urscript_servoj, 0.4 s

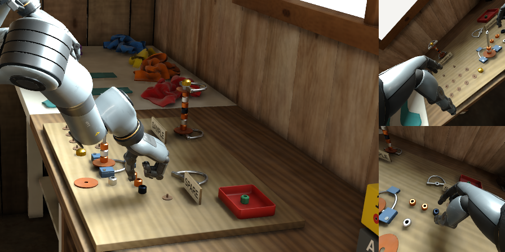R joints 91 74 -115 123 37 -34 112, 560 -122 69, -5 34 -94, 99 -8 -8, 17, tips 17 23 123, 26 70 125, 6 44 75, -13 40 66. L joints 14 39 16 144 52 -115 23, 441 300 240, -1 0 -100, -99 16 1, 96, tips 17 13 122, 29 -106 123, 6 -107 125, -18 -107 121. Torso joints 671. Base. Camera 116 -1359 630, 39 87 -32, 92 -39 7
servoj([1.5891, 1.2896, -2.0095, 2.1474, 0.6519, -0.5964, 1.9523]) # right
rq_move(209) # right
set_thumb([0.017, 0.023, 0.123]) # right
set_index([0.026, 0.070, 0.125]) # right
set_middle([0.006, 0.044, 0.075]) # right
set_ring([-0.013, 0.040, 0.066]) # right
servoj([0.2456, 0.6829, 0.2815, 2.5069, 0.9034, -2.0095, 0.3995]) # left
rq_move(0) # left
set_thumb([0.017, 0.013, 0.122]) # left
set_index([0.029, -0.106, 0.123]) # left
set_middle([0.006, -0.107, 0.125]) # left
set_ring([-0.018, -0.107, 0.121]) # left
set_torso([0.671])
set_base([0.000, 0.000, 0.0000])

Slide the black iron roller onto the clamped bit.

servoj([1.5590, 1.2930, -2.0094, 2.1253, 0.6259, -0.5748, 1.9497]) # right
set_index([0.025, 0.070, 0.125]) # right
servoj([0.2459, 0.6832, 0.2811, 2.5083, 0.9032, -2.0104, 0.4005]) # left
set_base([0.000, 0.000, 0.0002])
